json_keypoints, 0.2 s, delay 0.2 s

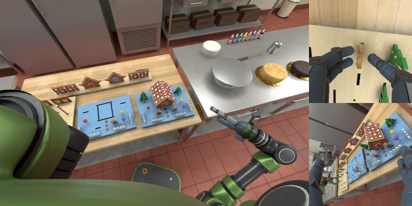R 416 -190 1197, 57 74 -36, 22 -56 -80, 126, tips 0 -75 146, 12 74 147, -12 74 147. L 128 871 913, -13 8 -99, 88 48 -8, 24, tips 0 22 146, 12 -20 146, -12 -20 147. Base. Camera 97 20 1723, 50 13 -86, 26 -97 0
{"right": {"points": [348.0, -279.1, 1240.7, 400.2, -149.5, 1255.4, 432.2, -231.5, 1138.8], "thumb": [0.0, -74.9, 145.6], "index": [11.5, 73.6, 146.7], "middle": [-11.5, 73.6, 146.7]}, "left": {"points": [144.0, 861.0, 1031.4, 147.4, 881.5, 911.1, 108.5, 860.3, 914.6], "thumb": [0.0, 21.6, 145.9], "index": [11.5, -19.8, 146.4], "middle": [-11.5, -20.1, 146.7]}, "base": [0.0, 0.0, 0.000]}

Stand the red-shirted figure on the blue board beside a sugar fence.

{"right": {"points": [348.0, -279.2, 1240.7, 400.1, -149.6, 1255.3, 432.1, -231.7, 1138.8], "thumb": [0.0, -74.8, 145.6]}, "left": {"points": [144.1, 860.6, 1024.9, 144.9, 880.0, 904.9, 111.3, 861.7, 907.9], "thumb": [0.0, 16.6, 145.9], "index": [11.5, -15.8, 146.4], "middle": [-11.5, -16.1, 146.7]}, "base": [0.0, 0.1, 0.000]}
